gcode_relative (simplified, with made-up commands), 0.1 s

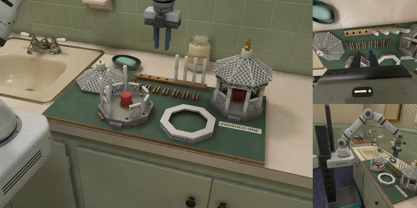R 597 -255 986, 0 1 -100, 5 -100 -1, 25. Base. Camera -342 -560 1413, 78 27 -56, 34 -94 2

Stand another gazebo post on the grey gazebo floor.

G91 G1 X11.8 Y-10.4 Z-5.8
